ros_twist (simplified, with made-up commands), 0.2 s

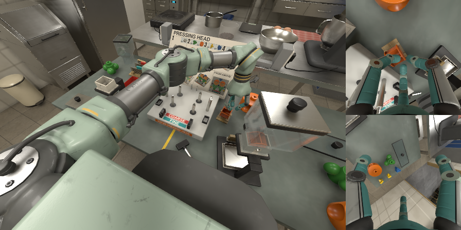R 403 -372 453, 54 -13 -83, 51 -74 44, 142, tips 0 -82 147, 71 41 147, -71 41 147. L 594 -40 93, -5 -16 -99, -15 -98 16, 16, tips 0 16 146, 14 -8 147, -14 -8 147. Base. Head 27 52. Camera 93 31 565, 55 28 -79, 45 -89 0

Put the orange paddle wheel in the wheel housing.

right_twist: {linear: {x: 0.000, y: 0.000, z: 0.000}, angular: {x: 0.00, y: 0.00, z: 0.00}}
right_gripper: {position: 0.142}
right_thumb: {thumb_x: 0.000, thumb_y: 0.000, thumb_z: 0.000}
right_index: {index_x: 0.000, index_y: 0.000, index_z: 0.000}
right_middle: {middle_x: 0.000, middle_y: 0.000, middle_z: 0.000}
left_twist: {linear: {x: 0.002, y: 0.003, z: -0.059}, angular: {x: 0.02, y: 0.01, z: 0.00}}
left_gripper: {position: 0.016}
left_thumb: {thumb_x: 0.000, thumb_y: 0.000, thumb_z: 0.000}
left_index: {index_x: 0.000, index_y: 0.000, index_z: 0.000}
left_middle: {middle_x: 0.000, middle_y: 0.000, middle_z: 0.000}
cmd_vel: {linear: {x: 0.000, y: 0.000}, angular: {z: 0.00}}
head: {pan: 0.00, tilt: 0.00}
